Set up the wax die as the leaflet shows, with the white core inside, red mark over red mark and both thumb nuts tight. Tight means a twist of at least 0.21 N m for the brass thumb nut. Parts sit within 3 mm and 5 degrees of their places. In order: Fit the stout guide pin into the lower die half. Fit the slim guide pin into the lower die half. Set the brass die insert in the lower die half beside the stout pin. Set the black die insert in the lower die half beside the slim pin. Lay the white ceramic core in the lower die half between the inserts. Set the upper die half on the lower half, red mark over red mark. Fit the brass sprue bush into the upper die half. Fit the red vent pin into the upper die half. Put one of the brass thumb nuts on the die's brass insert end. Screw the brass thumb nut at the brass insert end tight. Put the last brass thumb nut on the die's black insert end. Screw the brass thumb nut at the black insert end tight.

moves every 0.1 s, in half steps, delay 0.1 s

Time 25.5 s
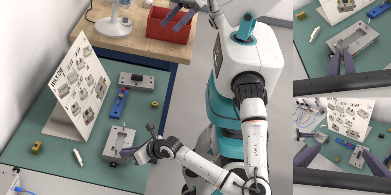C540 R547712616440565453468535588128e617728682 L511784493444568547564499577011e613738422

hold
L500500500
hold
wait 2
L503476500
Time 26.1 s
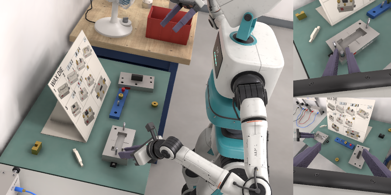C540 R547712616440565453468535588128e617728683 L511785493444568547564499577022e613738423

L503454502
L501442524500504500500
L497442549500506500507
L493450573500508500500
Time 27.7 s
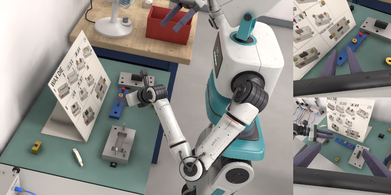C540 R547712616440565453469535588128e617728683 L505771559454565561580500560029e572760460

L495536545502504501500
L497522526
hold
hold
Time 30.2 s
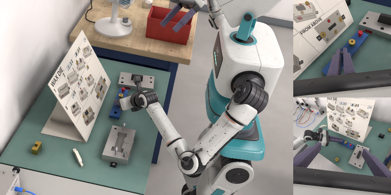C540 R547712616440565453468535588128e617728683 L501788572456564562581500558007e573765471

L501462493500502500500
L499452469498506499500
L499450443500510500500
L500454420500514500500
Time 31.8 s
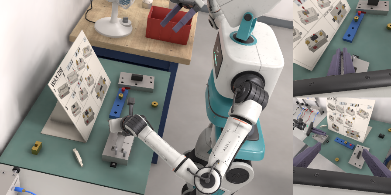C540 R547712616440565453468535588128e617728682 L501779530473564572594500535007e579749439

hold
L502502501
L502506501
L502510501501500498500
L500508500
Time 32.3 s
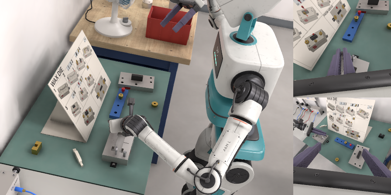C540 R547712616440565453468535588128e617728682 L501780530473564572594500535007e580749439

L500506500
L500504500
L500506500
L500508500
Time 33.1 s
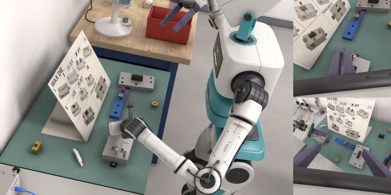C540 R547712616440565453468535588128e617728682 L501783530473564572594499535007e580750439

L500508500
L500504500
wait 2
L501504498500500500511
hold
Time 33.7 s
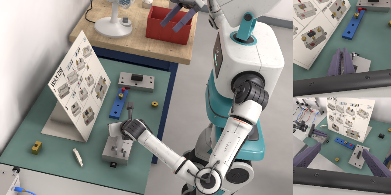C540 R547712616440565453468535588128e617728682 L501784530473564572594500535007e581750440

hold
hold
hold
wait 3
L501478498
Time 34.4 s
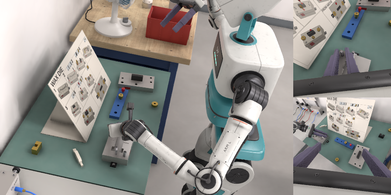C540 R547712616440565453468535588128e617728682 L501785530473564572594500535018e581751440

L499454494500500500540
L490442487498494499540
L475446480497484498540
L447466460497468498540
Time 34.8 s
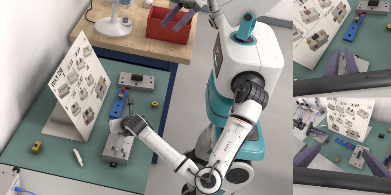C540 R547712616440565453468535588128e617728682 L500777528472564571593499537018e579748438

L424486442494454498526
L413496433494448495500e488502508
L411500432495446496500
L414504431494446495500
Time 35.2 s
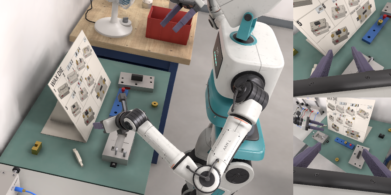C540 R547712615440565453468535588128e617728682 L485772517454568557577499563060e576746438

L414502431494446495500
L412504440495452496500
L412508450497458495500
L419510464497468495500
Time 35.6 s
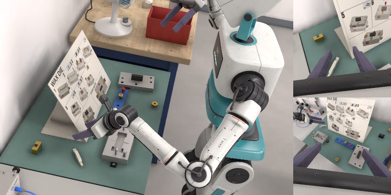C540 R547712616440565453469535588128e617728683 L466772503439571534548499588066e570746443

L428510478497476498500
L432510486497482500500
L432510492497486500500
L430512495498490499500
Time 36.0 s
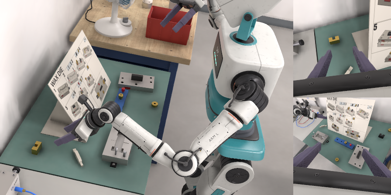C540 R547712616440565453469535588128e617728683 L450774497436574520529499596066e559744453

L430514498500492500500
L436512497500492500500
L447510499497492500500
L469506501
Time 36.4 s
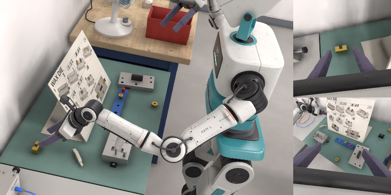C540 R547712616440565453469535588128e617728683 L435777496435574516522499598066e550739463

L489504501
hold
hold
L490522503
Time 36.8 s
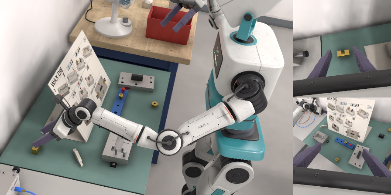C540 R547712615440565453468535588128e617728683 L431778496435574514520500598066e547737467

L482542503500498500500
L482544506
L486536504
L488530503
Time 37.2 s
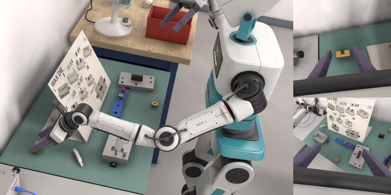C540 R547712616440565453469535588128e617728683 L427785496435575513519500598066e545737471

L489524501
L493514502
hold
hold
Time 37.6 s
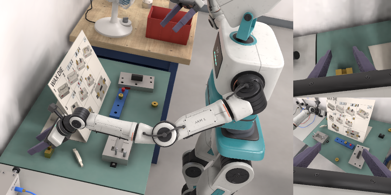C540 R547712616440565453468535588128e617728683 L426790497435574513519500598066e544736475

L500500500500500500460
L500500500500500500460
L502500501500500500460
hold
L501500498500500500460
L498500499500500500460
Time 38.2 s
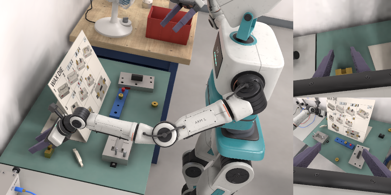C540 R547712616440565453468535588128e617728682 L426790497434574513519500598040e544736475

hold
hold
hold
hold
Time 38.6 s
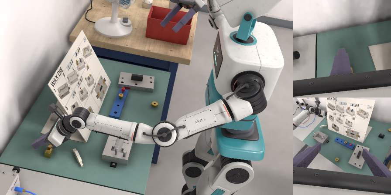C540 R547712616440565453468535588128e617728682 L426790497434574513519500598000e544736475

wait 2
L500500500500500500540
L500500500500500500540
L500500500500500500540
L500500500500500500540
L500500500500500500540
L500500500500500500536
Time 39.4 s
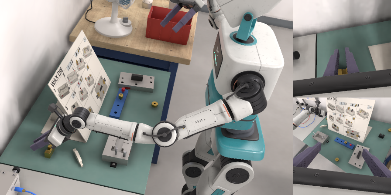C540 R547712616440565453468535588128e617728682 L426790497434574513519500598030e544736475

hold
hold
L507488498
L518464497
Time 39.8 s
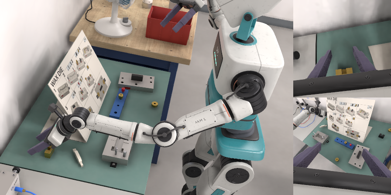C540 R547712616440565453468535588128e617728682 L426790497434574513519500598066e544736475

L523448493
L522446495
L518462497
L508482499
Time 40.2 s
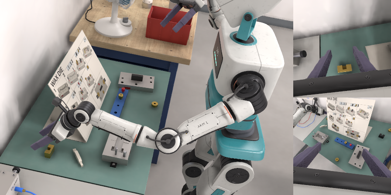C540 R547712616440565453468535588128e617728682 L430780496434574513519500598066e547737468

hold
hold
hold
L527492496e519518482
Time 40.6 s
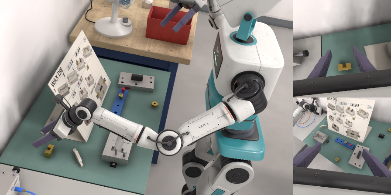C540 R547712616440565453468535588128e617728682 L431778496434574513519500598066e547737466

L553488488e537530460
L560498486e542530454
L550510489501502498500e538526462
L531510494501502498500
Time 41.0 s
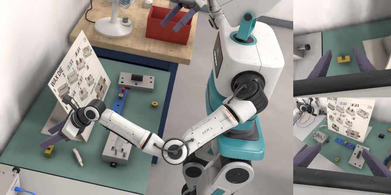C540 R547712615440565453468535588128e617728682 L440776494434574513519500598066e553742460

hold
hold
hold
L490522503
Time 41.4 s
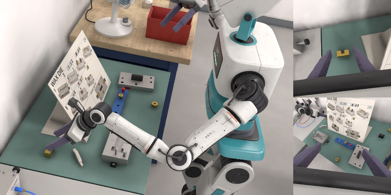C540 R547712616440565453468535588128e617728683 L444778493435574514520500598066e556744457

L482542503
L480546502500498500500
L485536503
L488530503
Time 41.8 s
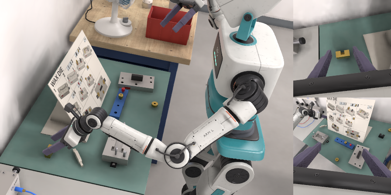C540 R547712616440565453469535588128e617728683 L440785493435575513519499598066e555745460

L489524504
L494514501
hold
hold
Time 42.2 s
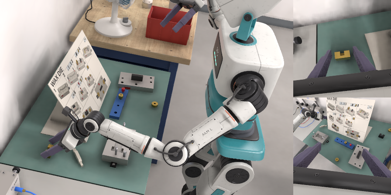C540 R547712616440565453468535588128e617728683 L438790494435574513519500598066e554745463

L500500500500500500460
L500500500500500500460
L500500500500500500460
hold
L500500500500500500460
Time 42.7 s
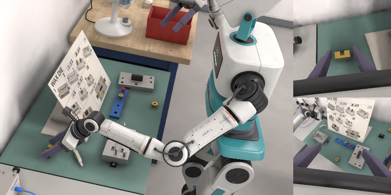C540 R547712616440565453468535588128e617728683 L438790494435574513519500598055e554745463

L500500500500500500490
L500500500500500500490
L500500500500500500490
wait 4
L513484500500504500500
L531464499500510500500
L558448498500518500500
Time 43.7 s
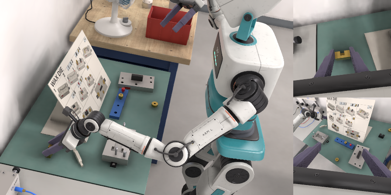C540 R547712616440565453469535588128e617728683 L440789494435575514521500598046e555745461

L584446498500524500500
L597444498502528501500
L598444499500530500500
L598444499500530500500
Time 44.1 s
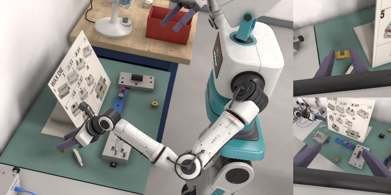C540 R547712615440565453468535588128e617728683 L456778493437574524536500593046e565745447

L597446501501532498500
L597450503501540498500
L595456506500550500500e546468452
L580468512500556500500
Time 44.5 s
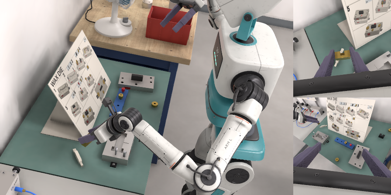C540 R547712616440565453468535588128e617728683 L477767493446574539558500582046e576739432

L563482517501560498500
L549492519500560500500
L542494518500560500500
L542498518500562500500
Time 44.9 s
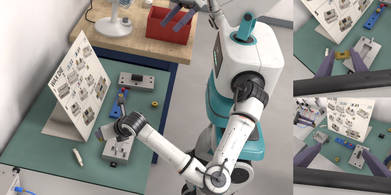C540 R547712616440565453468535588128e617728682 L492762497467575558587500550046e580735428

L543500517500562500500
L542506515500560500500
L540514514500556500500
L531534509500540500500
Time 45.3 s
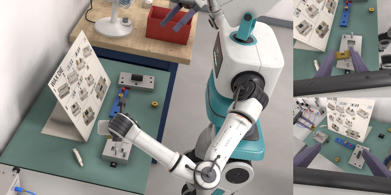C540 R547712616440565453468535588128e617728682 L501763500497575567600500505046e572735433

L517554504500524500500
L510564500500512500500
L503558500
L500540500
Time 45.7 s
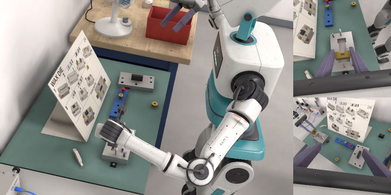C540 R547712616440565453468535588128e617728682 L506773502512574566599499483046e569738437

L498524499
hold
L500502500
hold
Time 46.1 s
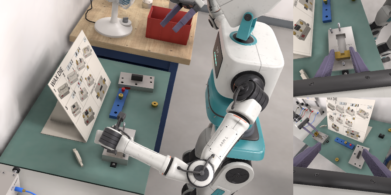C540 R547712616440565453468535588128e617728682 L506780501511574566599500484046e570740437

hold
L500502500
L500506500
L502508501
L502506501
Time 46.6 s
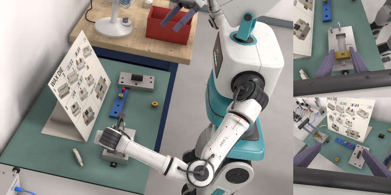C540 R547712616440565453468535588128e617728682 L506780502511575566599500484046e570740438

L500504500
L500504500
L500506500
L500508500
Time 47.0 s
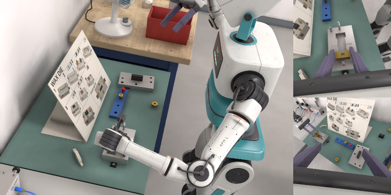C540 R547712616440565453468535588128e617728682 L506782502511575566599500484046e570740438

L500510500
L500510500
L500508500
L500506500
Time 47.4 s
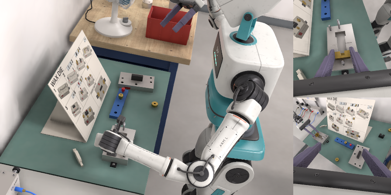C540 R547712616440565453468535588128e617728682 L506784502511575566599500484046e571741438

L500504500
hold
hold
L500500500
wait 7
L500500500500500500510
hold
hold
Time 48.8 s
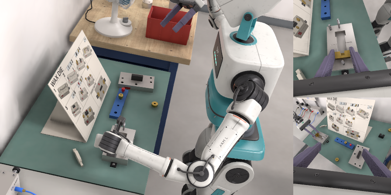C540 R547712616440565453468535588128e617728682 L506785502511574566599500484046e571741438

hold
hold
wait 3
L500480497
L501460493500496500500
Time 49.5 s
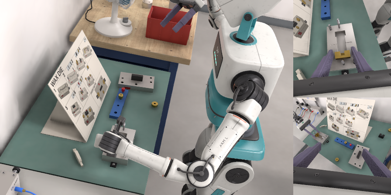C540 R547712616440565453468535588128e617728682 L506785502511574566599500484056e571741438

L496454486502482501500
L491460483504466501500
L492464478506454499500
L490466474507448501500
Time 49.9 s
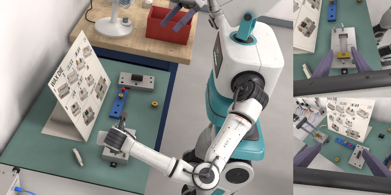C540 R547712616440565453468535588128e617728682 L505776499502574567600500497056e575738433

L488466473507446501500
L488464473507446501500
L487464472506446502500
L488466470505446504500e560448463
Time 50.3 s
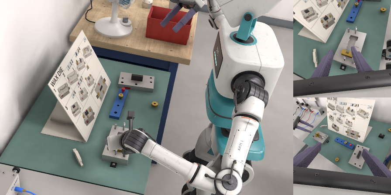C540 R547712616440565453468535588128e617728682 L503768493474571566593500537056e590732423

L489466468505446504500e555438467
L491466467505446504500e545422469
L492466468505446504500e537436479
L492466471505448504500
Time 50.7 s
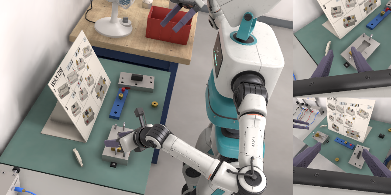C540 R547712615440565453468535588128e617728682 L500761486447568551570501571056e601718415

L494472472505456504500
L494478475505464504500
L496488486502480501500
L498496496500494500500
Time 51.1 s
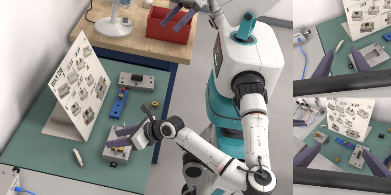C540 R547712616440565453468535588128e617728682 L499754480431564533543500590056e607718415

hold
hold
B499500501
B491500505
